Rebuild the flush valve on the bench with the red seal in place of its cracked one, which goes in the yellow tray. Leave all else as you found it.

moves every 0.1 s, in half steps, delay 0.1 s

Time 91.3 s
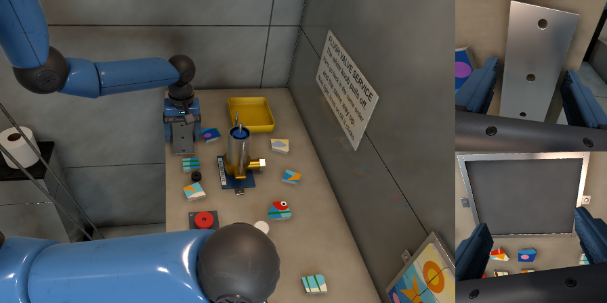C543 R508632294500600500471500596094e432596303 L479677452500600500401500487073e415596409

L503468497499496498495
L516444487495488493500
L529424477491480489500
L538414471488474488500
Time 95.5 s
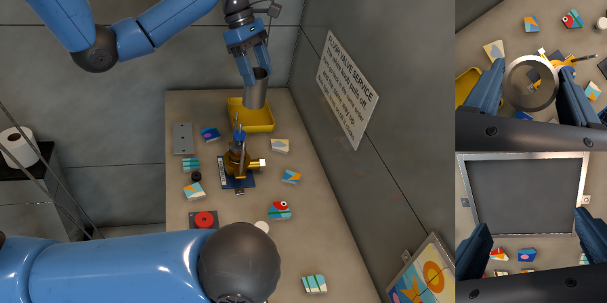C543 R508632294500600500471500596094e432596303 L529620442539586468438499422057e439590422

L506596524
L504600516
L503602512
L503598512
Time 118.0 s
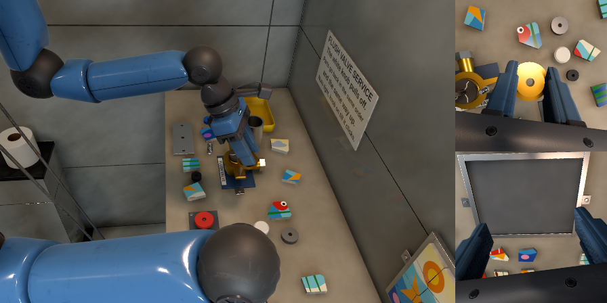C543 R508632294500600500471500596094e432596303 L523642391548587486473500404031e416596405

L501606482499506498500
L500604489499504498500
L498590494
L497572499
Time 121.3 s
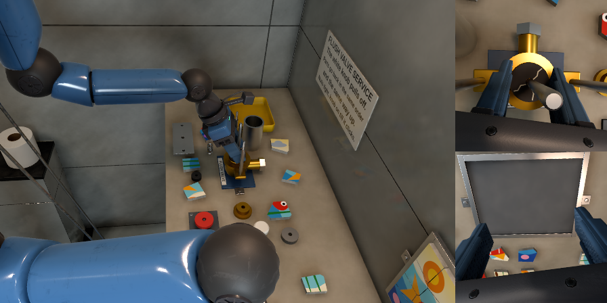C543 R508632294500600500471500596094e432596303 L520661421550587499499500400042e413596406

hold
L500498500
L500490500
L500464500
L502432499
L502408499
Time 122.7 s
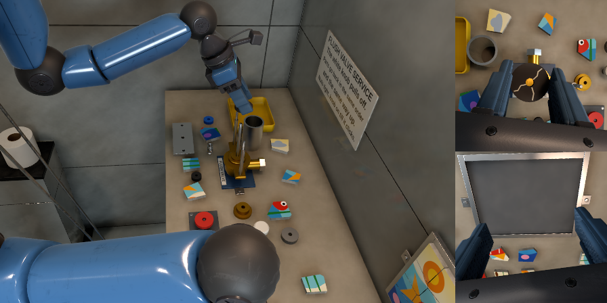C543 R508632294500600500471500596094e432596303 L521626430550586499499500400042e418596408

L516528593
L513540586
L512550580
L511560571
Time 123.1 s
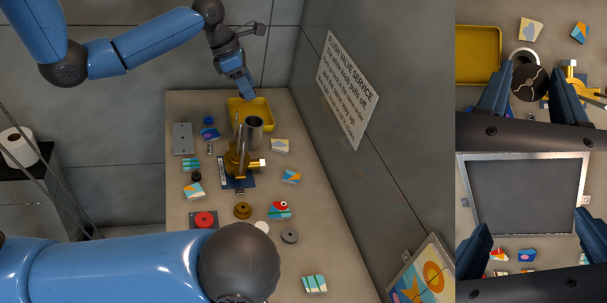C543 R508632294500600500471500596094e432596303 L525632450550587499499499400042e426595414

L511568567
L509572563
L508574560
L508574555
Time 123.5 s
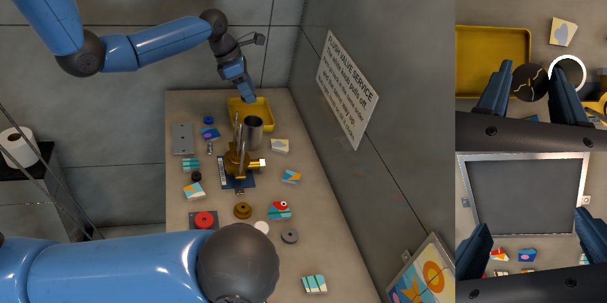C543 R508632294500600500471500596094e432596303 L527647466550587499499499400042e433592421

L508566551
L507548536
L503530523
L499514509
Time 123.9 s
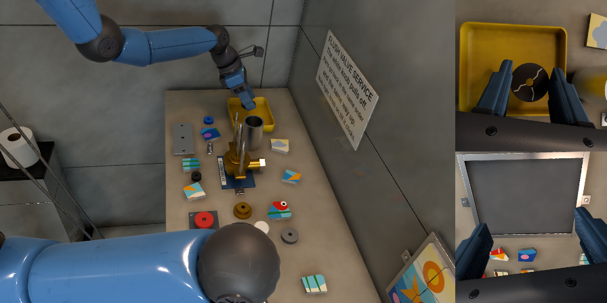C543 R508632294500600500471500596094e432596303 L529661477550587499499499400042e440588429

hold
hold
hold
L500500500
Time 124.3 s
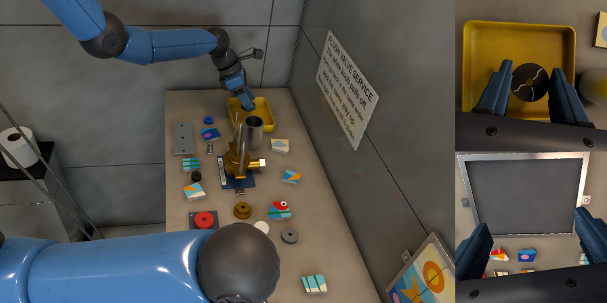C543 R508632294500600500471500596094e432596303 L529663478550587499499500400042e441587430

hold
L500508500
L502524499
L502538499
L503546501
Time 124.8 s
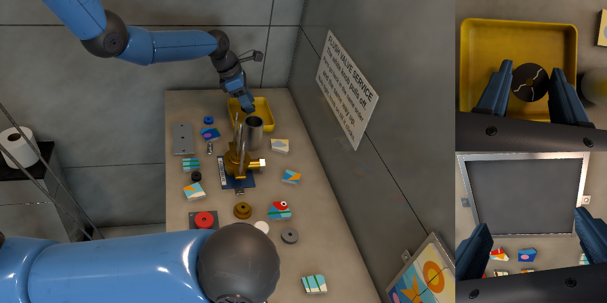C543 R508632294500600500471500596094e432596303 L530667478550587499499500400042e443586432

L500544500
L498528501
L498516501500500500515
L500506500
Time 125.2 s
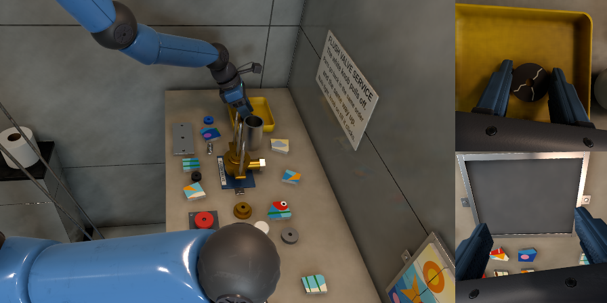C543 R508632294500600500471500596094e432596303 L530675478550587499499500400042e447583435

hold
hold
hold
hold
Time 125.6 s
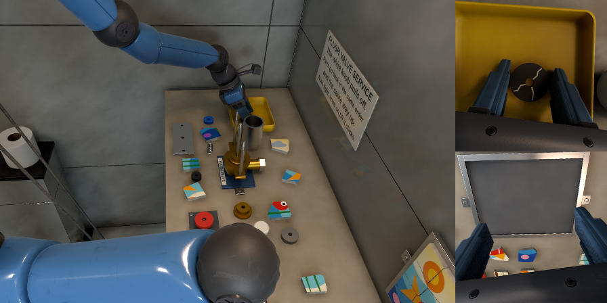C543 R508632294500600500471500596094e432596303 L530675478550587499499500400053e447583435

L500500500
hold
hold
L491488499
L482472499
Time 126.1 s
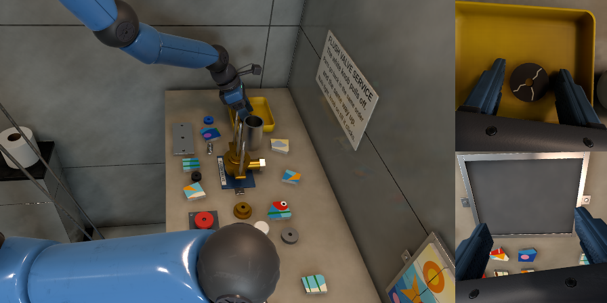C543 R508632294500600500471500596094e432596303 L529674478550587499499500400057e446584434

L468452492
L455436482500502500506
L445438462501506502500
L441448443500508500500
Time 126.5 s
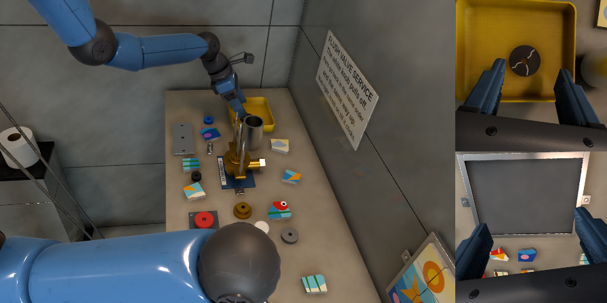C543 R508632294500600500471500596094e432596303 L520662474550587499497500400057e432592424

L444466424500510500500
L448484413500510500500
L452498407500512500500
L454504402498512501500
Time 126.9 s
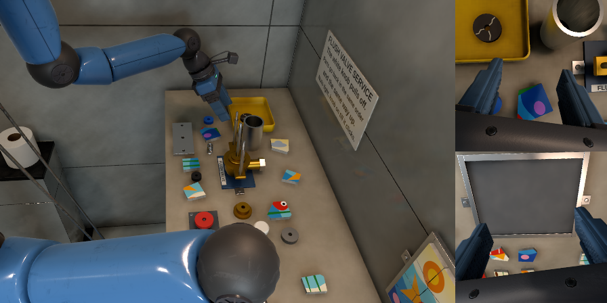C543 R508632294500600500471500596094e432596303 L509657458549587496491501400063e420596413

L459506402498512501500
L460508402500512500500
L466508399500512500500
L472508399498514501500
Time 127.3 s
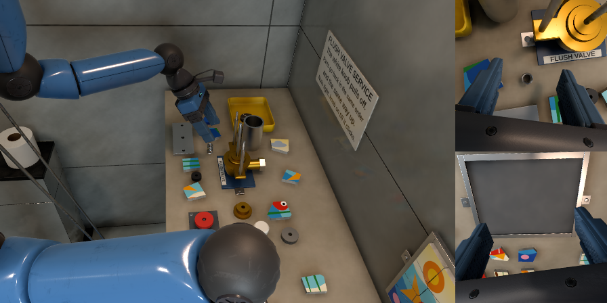C543 R508632294500600500471500596094e432596303 L499659434548587491481501402063e402596401

L480508398498514501500
L487508397500512500500
L493508397499512498500
L501508395497512499500
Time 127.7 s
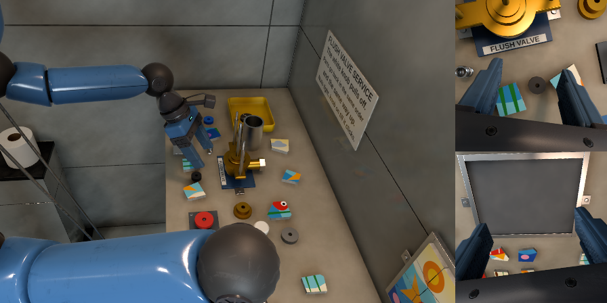C543 R508632294500600500471500596094e432596303 L496661414547587487473501404063e394595400

L508508395497512499500
L510508396497512499500
L513506397497512499500
L512506401500512500500
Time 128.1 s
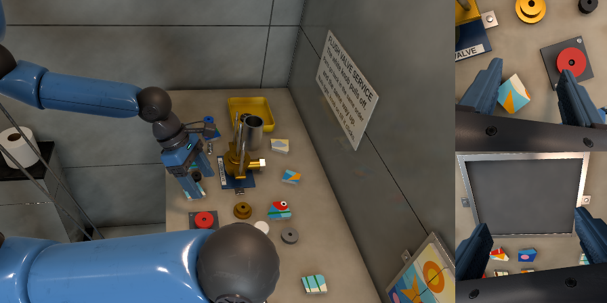C543 R508632294500600500471500596094e432596303 L498662388546587482463500407063e393595407

L510506422500510500500
L507504449497506499500
L504500474
hold
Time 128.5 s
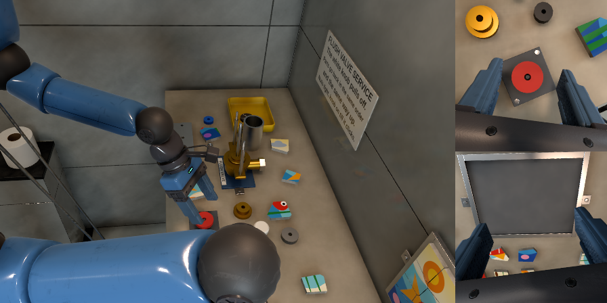C543 R508632294500600500471500596094e432596303 L499663376546587479459500409063e397596409

L500500500
hold
hold
L503510501
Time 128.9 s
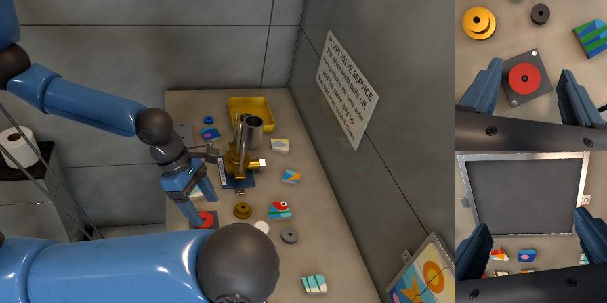C543 R508632294500600500471500596094e432596303 L499663376546587479459500409063e397596409

L508522503
L506532504
L503538503
L501532502
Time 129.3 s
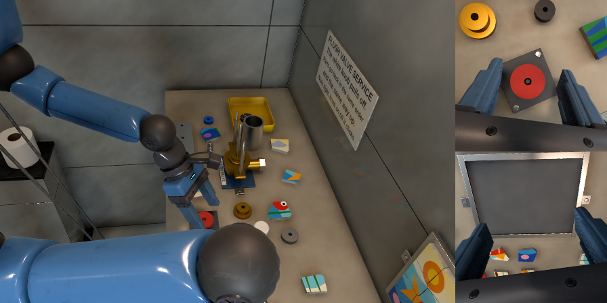C543 R508632294500600500471500596094e432596303 L500670376545587479459500409063e400596408

L500520500500500500469
L500512500
hold
hold
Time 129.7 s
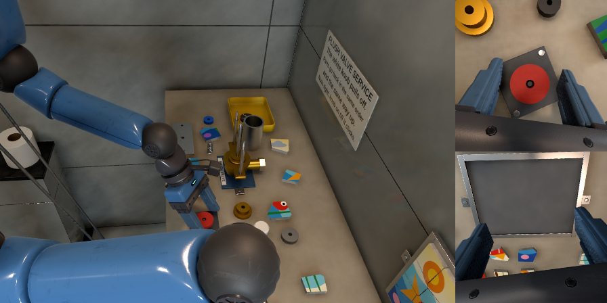C543 R508632294500600500471500596094e432596303 L500673376545587479459500409063e401596408

L498500501
hold
hold
hold
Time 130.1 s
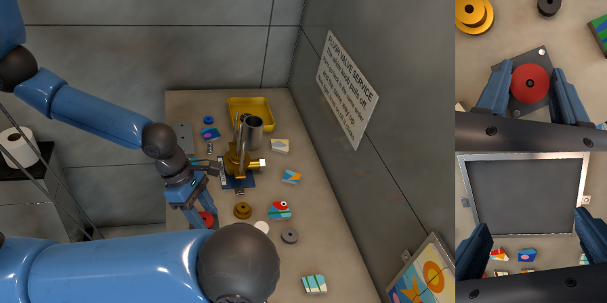C543 R508632294500600500471500596094e432596303 L500673376545587479459500409043e401596408

hold
L499484498
L499464503
L495442519500496500500
L491426541500490500500
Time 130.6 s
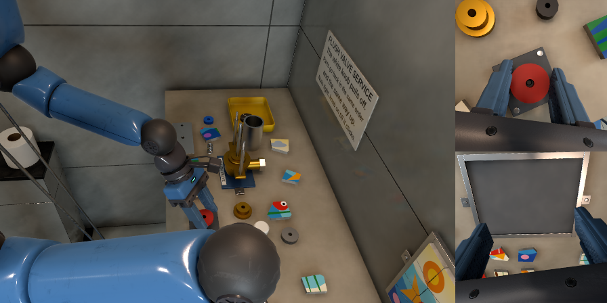C543 R508632294500600500471500596094e432596303 L500668377545587479459500409042e397596408

L487420557501486502500
L488422568503482501500
L500426576503480501500
L516432578501480502500
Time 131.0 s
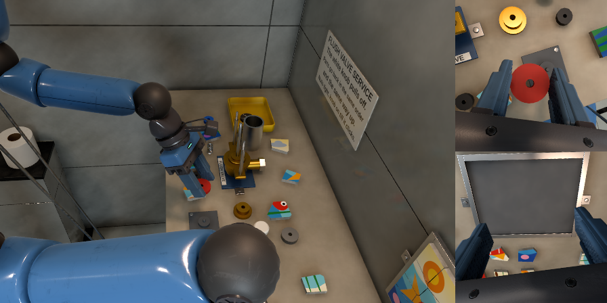C543 R508632294500600500471500596094e432596303 L498653388547587484468500405042e391595408

L535434577500480500500
L548438573502480499500
L560444570502480499500
L566450568500480500500
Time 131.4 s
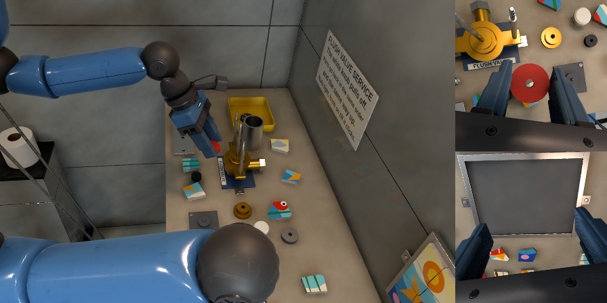C543 R508632294500600500471500596094e432596303 L504638405548587491482500402042e396595404

L562462565500482500500
L557478558501484497500
L538500538501488497500
L517516519
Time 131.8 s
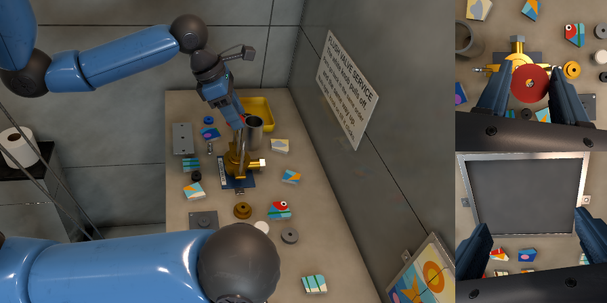C543 R508632294500600500471500596094e432596303 L518630419550587498496500400042e412597406

L505514507500498500500
hold
hold
hold
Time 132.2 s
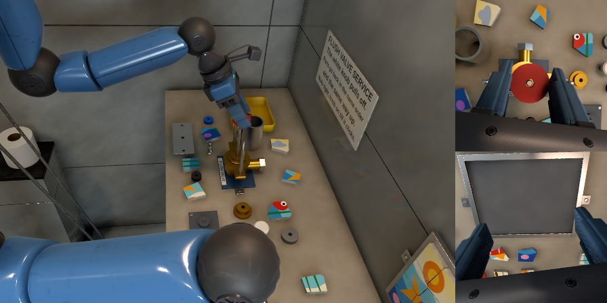C543 R508632294500600500471500596094e432596303 L520632422550587499499500400042e414596406

L499504498
L499510498
L497516499
L498522501
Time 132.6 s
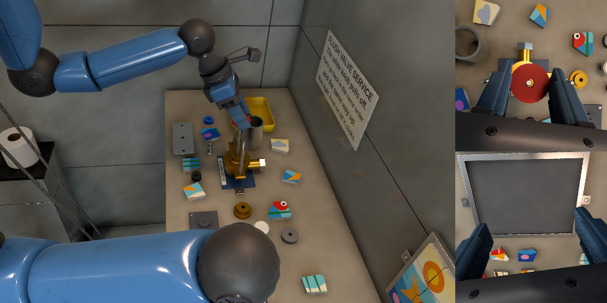C543 R508632294500600500471500596094e432596303 L520634421550587499499500400042e413597406

L500538500
L500558500
L500568500
L500572500
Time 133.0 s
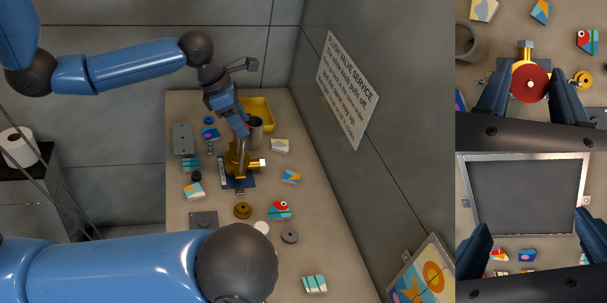C543 R508632294500600500471500596094e432596303 L520642421550586499499500400042e412596406

L500574500
L497572499
L498566501
L500560500
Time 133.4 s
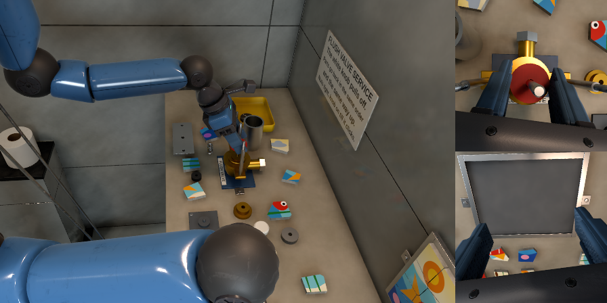C543 R508632294500600500471500596094e432596303 L520656421550586499499500400042e413597406

L499546498
L499530498
L498520501
L498522501
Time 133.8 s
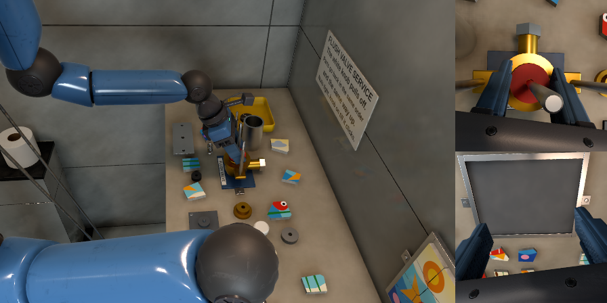C543 R508631294500600500471500596094e432596303 L520661421551586499499500400042e414596406

hold
hold
L497516499
L498512501
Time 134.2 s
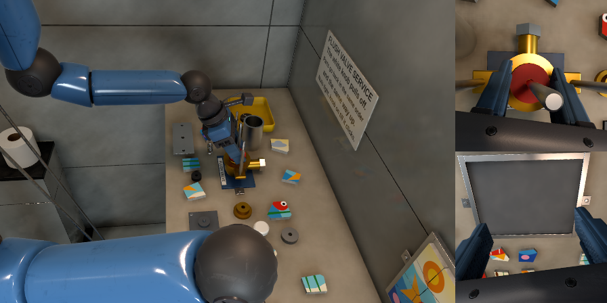C543 R508632294500600500471500596094e432596303 L520661421551586499499500400042e413596406

L498506501
L500502500499500503512
hold
L500500500
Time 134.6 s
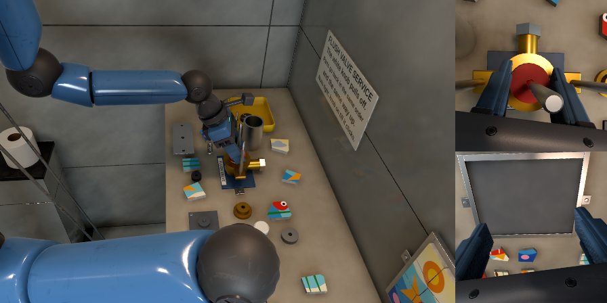C543 R508632294500600500471500596094e432596303 L520661421551586499499500400042e413597406

hold
hold
L500498500
hold
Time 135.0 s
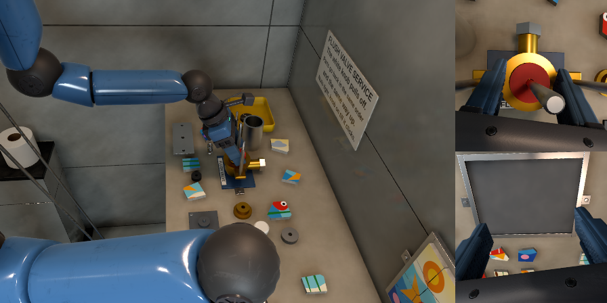C543 R508632294500600500471500596094e432596303 L520661421550587499499500400054e413597406

hold
hold
L484492498
L467486494500500500496
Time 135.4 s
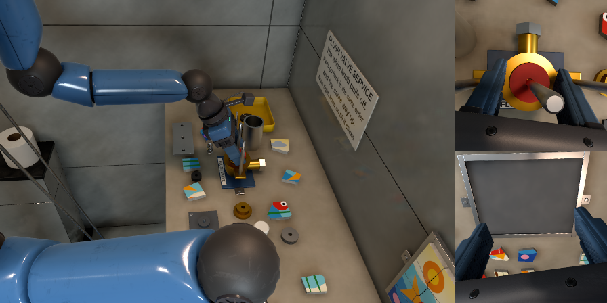C543 R508632294500600500471500596094e432596303 L519661421550587499499500400054e413597406

L442486477500504500500
L420492456501510502500
L415500438500512500500
L425508430500514500500
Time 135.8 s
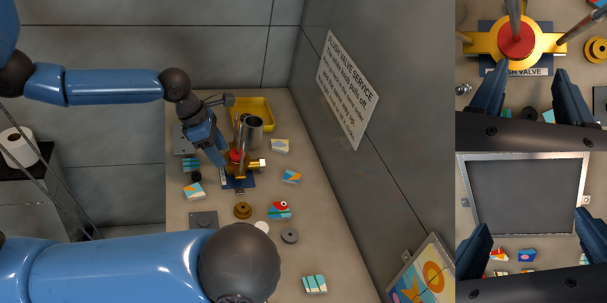C543 R508632294500600500471500596094e432596303 L505659414549587497494500400050e401596404

L460512426500518500500
L501514426500520500500
L547516432500518500500
L582514441498518501500
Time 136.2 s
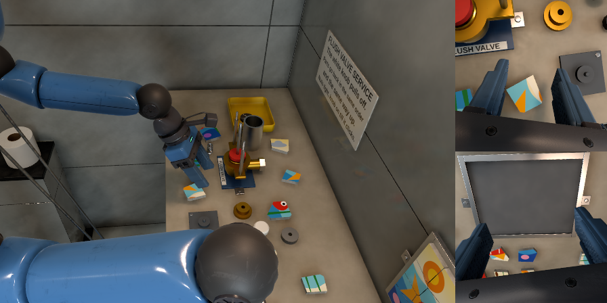C543 R508631294500600500471500596094e432596303 L500661398549587491481501402050e391595406

L595510453498516501500
L593508463500514500500
L569506473500510500500
L543502484499506498500
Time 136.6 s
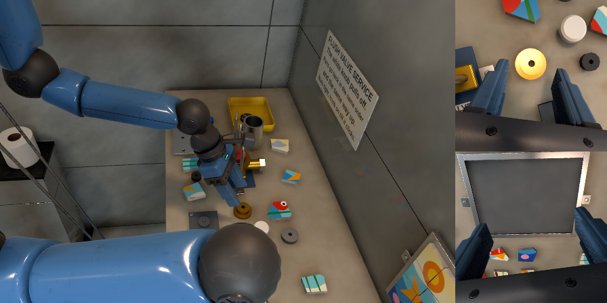C543 R508632294500600500471500596094e432596303 L520664388547587485470500405050e412597405

L518500492
hold
hold
hold
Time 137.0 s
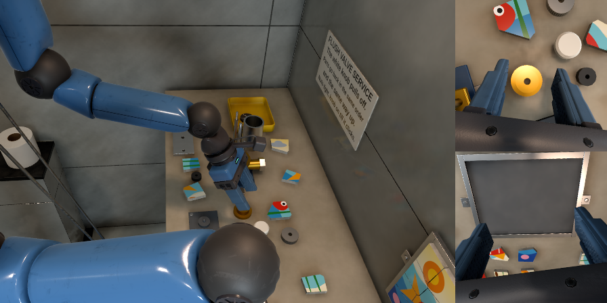C543 R508632294500600500471500596094e432596303 L523664387548586484468500405050e418596405

L500514500
L500528500
L500534500
L500536500
